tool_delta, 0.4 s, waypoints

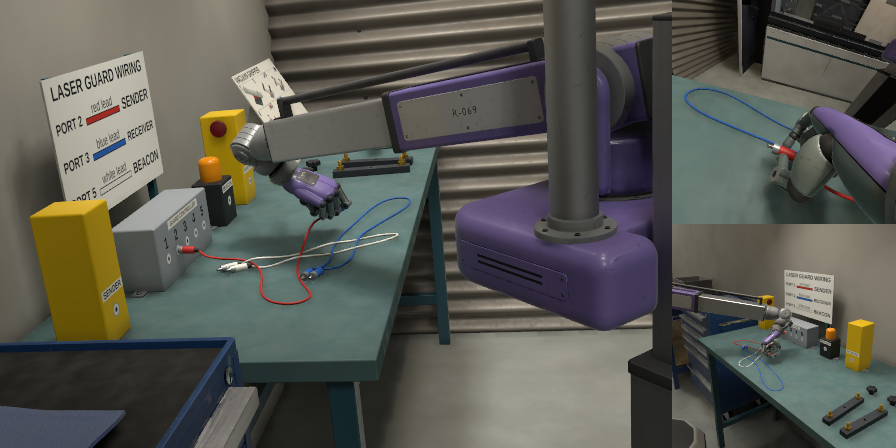R -63 496 1675, 15 92 36, 92 0 -39, 0, tips 18 35 104, 19 59 105, 7 32 71, -8 28 65, -17 31 57. Base. Camera 527, -3 29 96, 99 11 0

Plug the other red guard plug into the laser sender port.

R447494461510502478501t500503498i501494497m500500501r500500500l501499502 B500500500
